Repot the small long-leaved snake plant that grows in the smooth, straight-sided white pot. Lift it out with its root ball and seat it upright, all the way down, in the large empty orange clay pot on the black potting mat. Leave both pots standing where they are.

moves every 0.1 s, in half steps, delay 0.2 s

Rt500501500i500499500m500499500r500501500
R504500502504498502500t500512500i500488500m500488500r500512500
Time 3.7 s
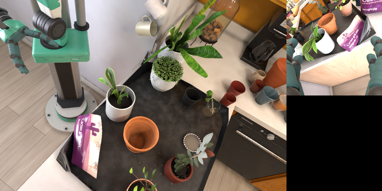C557 R439647368576541450436541435126t518426647i518574647m482574647r482426647e427580451

R510502502508496502500
R518504504516492503500t500511499i500489499m500489499r500511499
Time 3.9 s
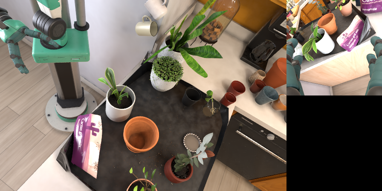C557 R439647368576541450436541435126t518427647i518573647m482573647r482427647e427580451

R525504507524490505500t500501501i500497501m500497501r500503501
R531504510530488507500t500509502i500484502m500484502r500516502
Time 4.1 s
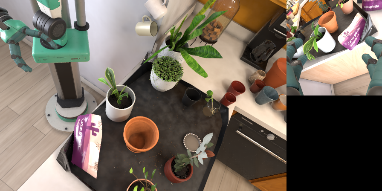C557 R440648368577543453436543436109t518437647i518563647m482563647r482437647e427580451

R534506511533486510500t500499500i500499500m500499500r500501500
R533508510534486513500t500500499i500501499m500501499r500499499
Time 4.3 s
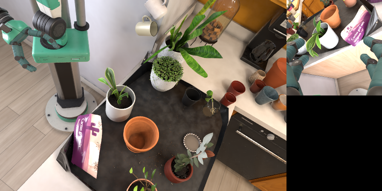C557 R443648369578549460438548438106t518438647i518561647m482561647r482439647e426580451

R531508510533488515500t500501499i500497499m500497499r500503499
R531506510531490519500t500500499i500504499m500504499r500496499
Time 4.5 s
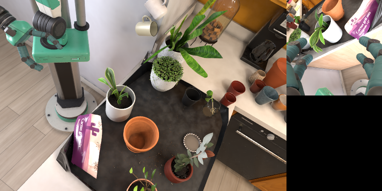C557 R447649370577556470439552440097t518442648i518554648m482554648r482446648e426580451

R529506509530490520500
R528506506527492523500
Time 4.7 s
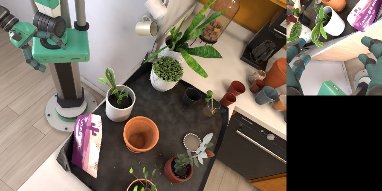C557 R450650372575563480439556444097t518442647i518555647m482555647r482445647e425580450

R528508502525494527500
R529508498522496530500
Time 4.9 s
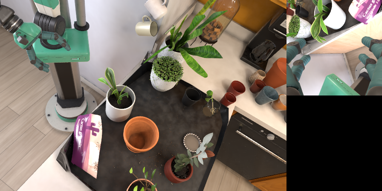C557 R452651373571570490436557448102t518441647i518558647m482558647r482442647e424580449

R531510494518498532500
R535510490515500535500
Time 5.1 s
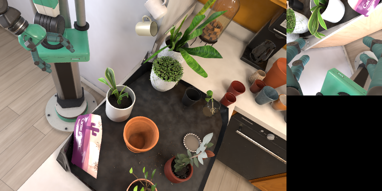C557 R455652373563577497431554452103t518440646i518560647m482560647r482440647e424580447

R540512485510502535500
R549512480503504537500
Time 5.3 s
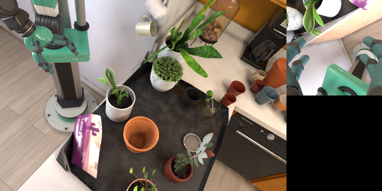C557 R458653373553584503425549454103t518440646i518560647m482560647r482440647e424580444

R555512475497506536500
R572512471487508534500
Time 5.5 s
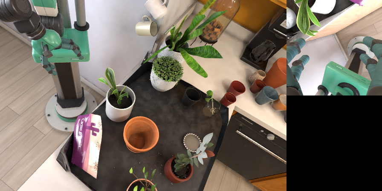C557 R462655371542590506419540457103t518440646i518560647m482560647r482440647e424580441

R587514469480510528500
R597512472475510521500
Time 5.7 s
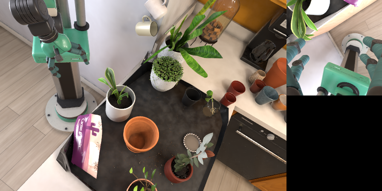C557 R468656368530595503414528458103t518440646i518560647m482560647r482440647e426580438

R604508475473510516500
R606504485473510507500
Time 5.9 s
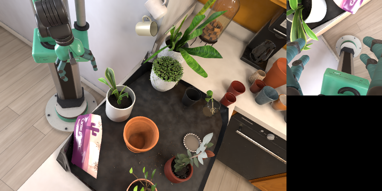C557 R477658365520598495410516459103t518440646i518560647m482560647r482440647e429581435

R609502493471508500500
R603500501473506496500
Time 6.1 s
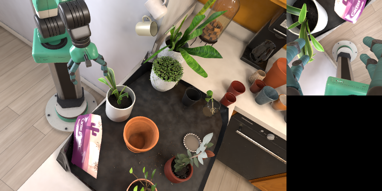C557 R487658362514598485408507461103t518440646i518560647m482560647r482440647e434582432

R592498507477504494500
R569498507484502493500
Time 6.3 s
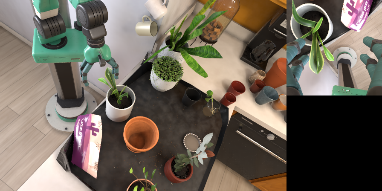C557 R498658361514596475407503462103t518440646i518560647m482560647r482440647e438582431

R546498506490502493500
R524498505494502495500
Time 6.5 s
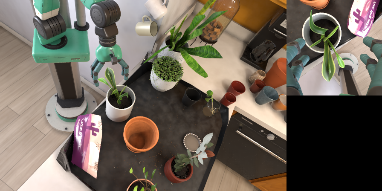C557 R507658361515593467407502463103t518440646i518560647m482560647r482440647e442583430

R510500502
R502500501
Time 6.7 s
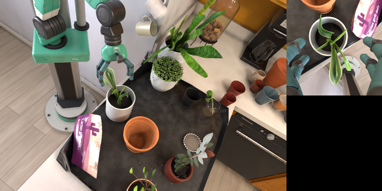C557 R511658362517592464407503464103t518440646i518560647m482560647r482440647e443583430

hold
hold
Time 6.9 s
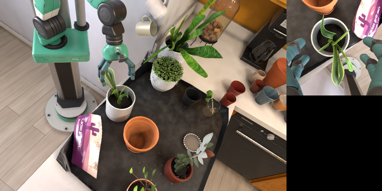C557 R512658362517592464407503464103t518440646i518560647m482560647r482440647e444583431

R503510499
R506522496
R510540493
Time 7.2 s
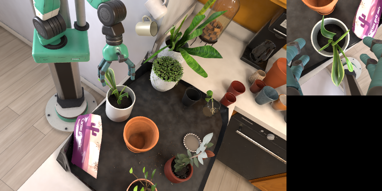C557 R512658362517592464407503464103t518440646i518560647m482560647r482440647e444583431

R512552492502500501500
R512556492
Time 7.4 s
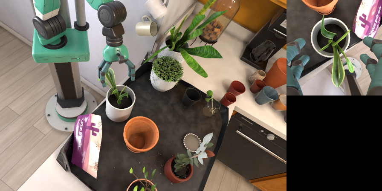C557 R513660361517592464407503464103t518440646i518560647m482560647r482440647e445584430

R512556492
R510550493
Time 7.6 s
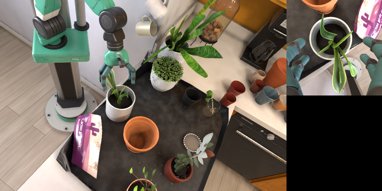C557 R514665361517592464407503464103t518440646i518560647m482560647r482440647e447584428

R507540494
R504528495
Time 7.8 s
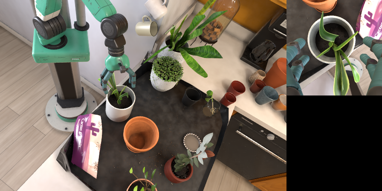C557 R515671360517592464407503464103t518440646i518560647m482560647r482440647e449586426

R503518497
hold
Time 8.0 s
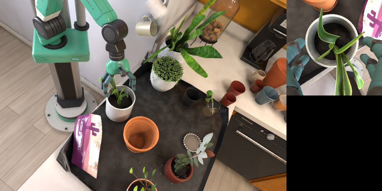C557 R516675359517592464407503464103t518440646i518560647m482560647r482440647e451586425

hold
hold
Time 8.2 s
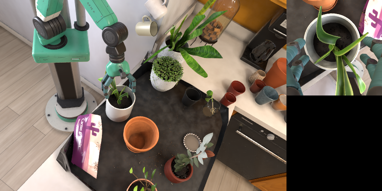C557 R516677359517592464407503464103t518440646i518560647m482560647r482440647e452587424

Rt500518502i500487502m500487502r500513502
Rt500521502
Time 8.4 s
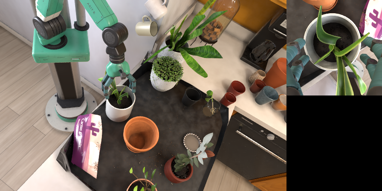C557 R516677359517592464407503464103t518440646i518560647m482560647r482440647e452587424

Rt500519501i500487501m500487501r500513501
Rt500518501i500487501m500487501r500513501
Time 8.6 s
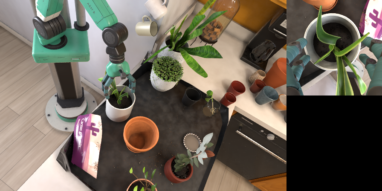C557 R516677359517592464407503464090t518449648i518555648m482555648r482445648e452587424

Rt500516500i500488500m500488500r500512500
Rt500515500i500490501m500490501r500510501
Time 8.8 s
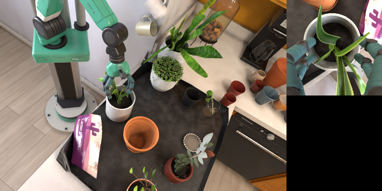C557 R516677359517592464407503464070t518461648i518547648m482547648r482453648e452587424

Rt500514499i500490500m500490500r500510500
Rt500514499i500491500m500491500r500509500
